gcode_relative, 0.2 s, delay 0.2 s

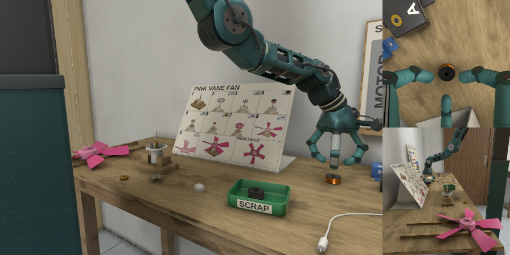R 539 -98 823, 0 0 -100, -85 53 0, 47, tips 0 -32 136, 27 16 136, -28 16 136. Base. Camera -83 -434 1035, 50 85 -16, 86 -51 -3

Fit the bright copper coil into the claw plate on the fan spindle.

G91 G1 X-0.2 Y-0.1 Z-18.1 A0.0 B0.0 C0.0 S36.3
M100 (thumb) 0.0 7.7 0.0
M100 (index) -3.0 -1.6 0.0
M100 (middle) 3.0 -1.6 0.0
